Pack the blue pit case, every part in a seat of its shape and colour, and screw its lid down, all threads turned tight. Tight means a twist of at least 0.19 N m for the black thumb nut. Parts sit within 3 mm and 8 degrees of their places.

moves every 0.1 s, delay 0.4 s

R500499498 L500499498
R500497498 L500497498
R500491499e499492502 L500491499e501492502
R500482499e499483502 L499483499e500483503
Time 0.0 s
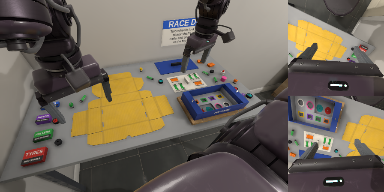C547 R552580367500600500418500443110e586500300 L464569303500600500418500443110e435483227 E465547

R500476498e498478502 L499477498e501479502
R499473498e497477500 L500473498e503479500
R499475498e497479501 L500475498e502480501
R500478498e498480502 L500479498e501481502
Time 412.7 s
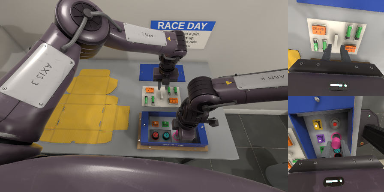C557 R541647293500600500498500400027e606545287 L527643351500600500600500498026e471540312 E507557

hold
hold
hold
hold
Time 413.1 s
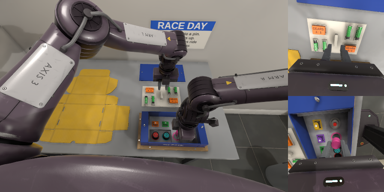C557 R541647293500600500498500400027e606545287 L527643351500600500600500498026e471540312 E507557

hold
hold
hold
hold
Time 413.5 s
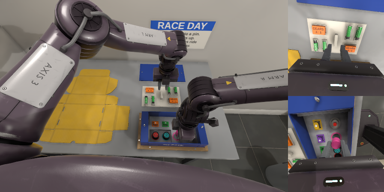C557 R541647293500600500498500400027e606545287 L527643351500600500600500498026e471540312 E507557

hold
hold
hold
hold
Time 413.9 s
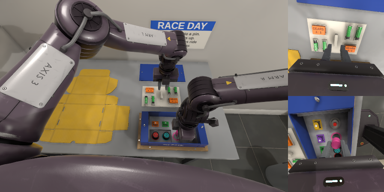C557 R541647293500600500498500400027e606545287 L527643351500600500600500498026e471540312 E507557

hold
hold
hold
hold
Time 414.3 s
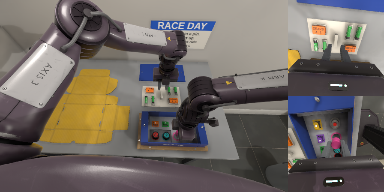C557 R541647293500600500498500400027e606545287 L527643351500600500600500498026e471540312 E507557

hold
hold
hold
hold
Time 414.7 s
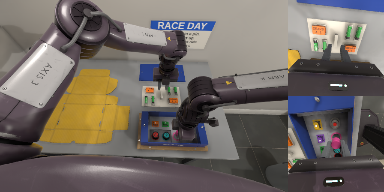C557 R541647293500600500498500400027e606545287 L527643351500600500600500498026e471540312 E507557

hold
hold
hold
hold
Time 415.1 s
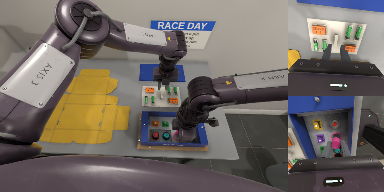C557 R541647293500600500498500400027e606545287 L527643351500600500600500498026e471540312 E507557

hold
hold
hold
hold
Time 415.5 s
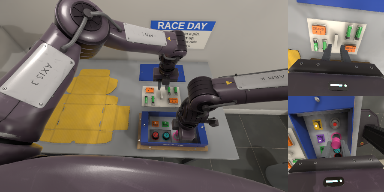C557 R541647293500600500498500400027e606545287 L527643351500600500600500498026e471540312 E507557

hold
hold
hold
hold
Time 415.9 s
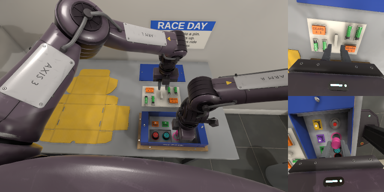C557 R541647293500600500498500400027e606545287 L527643351500600500600500498026e471540312 E507557

hold
hold
hold
hold
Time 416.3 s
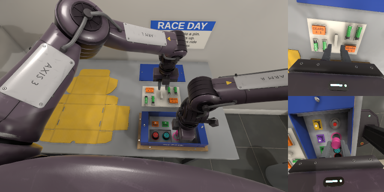C557 R541647293500600500498500400027e606545287 L527643351500600500600500498026e471540312 E507557

hold
hold
hold
hold
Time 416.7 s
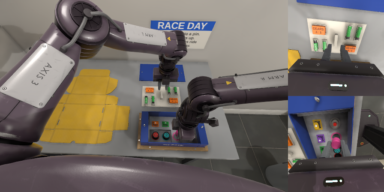C557 R541647293500600500498500400027e606545287 L527643351500600500600500498026e471540312 E507557

hold
hold
hold
hold
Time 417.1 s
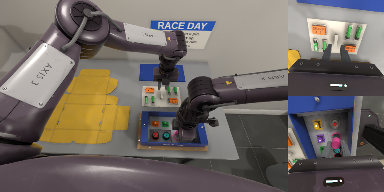C557 R541647293500600500498500400027e606545287 L527643351500600500600500498026e471540312 E507557

hold
hold
hold
hold
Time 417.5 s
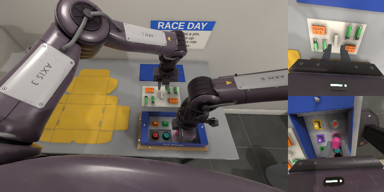C557 R541647293500600500498500400027e606545287 L527643351500600500600500498026e471540312 E507557

hold
hold
hold
hold
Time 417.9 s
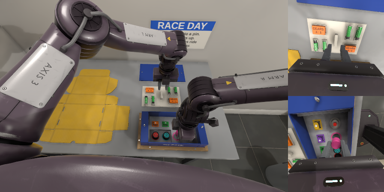C557 R541647293500600500498500400027e606545287 L527643351500600500600500498026e471540312 E507557

hold
hold
hold
hold
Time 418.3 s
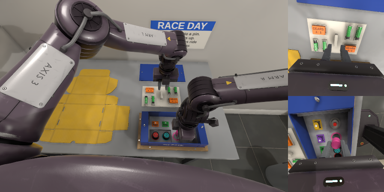C557 R541647293500600500498500400027e606545287 L527643351500600500600500498026e471540312 E507557

hold
hold
hold
hold
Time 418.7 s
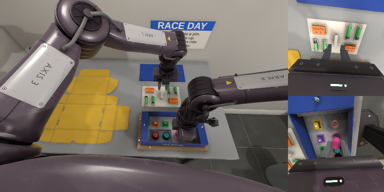C557 R541647293500600500498500400027e606545287 L527643351500600500600500498026e471540312 E507557

hold
hold
hold
hold
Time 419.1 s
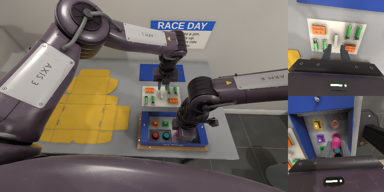C557 R541647293500600500498500400027e606545287 L527643351500600500600500498026e471540312 E507557

hold
hold
hold
hold
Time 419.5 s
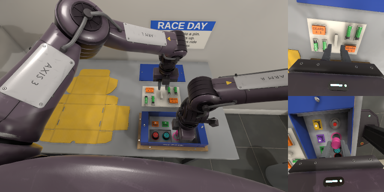C557 R541647293500600500498500400027e606545287 L527643351500600500600500498026e471540312 E507557

hold
hold
hold
hold
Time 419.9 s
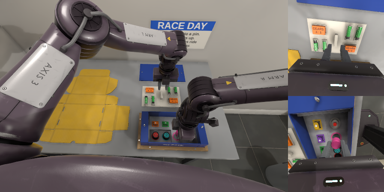C557 R541647293500600500498500400027e606545287 L527643351500600500600500498026e471540312 E507557

hold
hold
hold
hold
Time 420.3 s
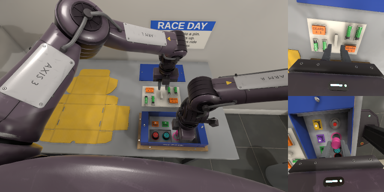C557 R541647293500600500498500400027e606545287 L527643351500600500600500498026e471540312 E507557

hold
hold
hold
hold
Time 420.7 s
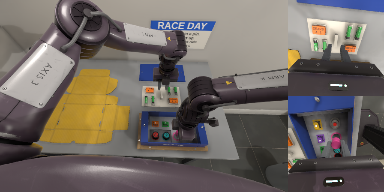C557 R541647293500600500498500400027e606545287 L527643351500600500600500498026e471540312 E507557

hold
hold
hold
hold
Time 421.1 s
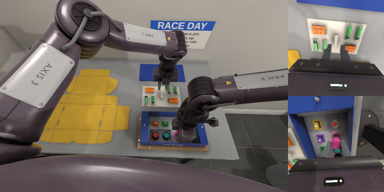C557 R541647293500600500498500400027e606545287 L527643351500600500600500498026e471540312 E507557

hold
hold
hold
hold
